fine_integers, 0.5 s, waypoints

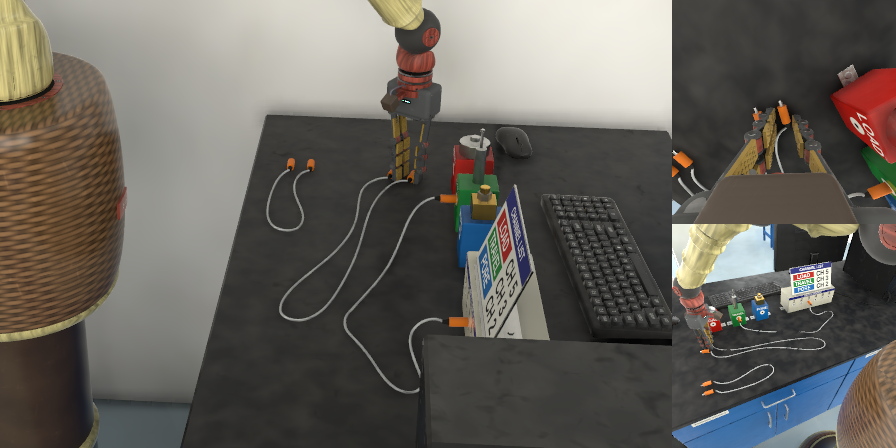R 662 424 24, 0 0 -100, 84 -54 0, 26. Base. Camera 544 -1491 964, -1 87 -48, 100 2 2
66222,42397,2432,27566,15022,32,2565,0,0,0

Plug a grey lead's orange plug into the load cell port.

66206,42406,2275,27481,15154,-9,0,-6,8,2
